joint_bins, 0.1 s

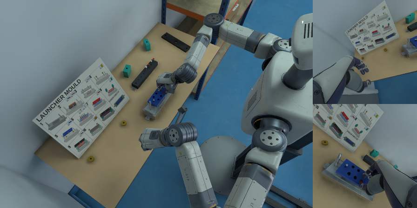R joints 84 22 -94 109 46 -91 99, 530 -18 112, 0 1 -100, 98 -17 0, 7, tips 15 31 125, 15 62 126, 6 43 74, -10 40 66, -21 39 60. L joints 72 81 -55 133 69 -84 55, 449 320 243, -1 0 -100, -100 -9 1, 23, tips 14 -28 125, 24 -65 125, 6 -66 126, -10 -40 66, -22 -39 60. Torso joints 667. Base. Camera 324 591 1045, 19 -48 -86, -93 -37 0

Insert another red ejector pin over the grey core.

129 132 130 125 130 132 122 22 128 127 128 128 129 128 128 128 128 128 128 128 128 128 128 128 128 128 128 128 128 128 61 128 128 128 128 128 128 128 128 128 128 128 128 128 128 128 128 128 128 128
